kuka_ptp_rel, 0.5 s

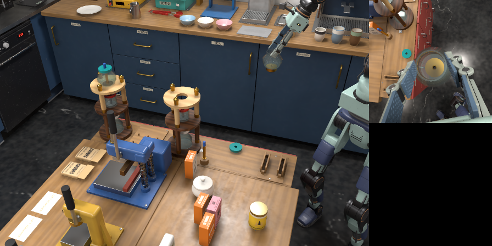R joints -23 -19 -51 111 -26 54 22, 373 -305 422, 37 -33 -87, -67 -75 0, 56. Torso joints 421. Base. Camera 1583 663 1172, -47 -64 -60, -79 61 -3

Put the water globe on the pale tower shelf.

PTP_REL {A1 0.03, A2 -0.03, A3 0.05, A4 0.02, A5 -0.03, A6 0.01, A7 0.03}
GRIP(48.5)
SET_base({forward -26.4, left -60.1, turn_left 5.13})
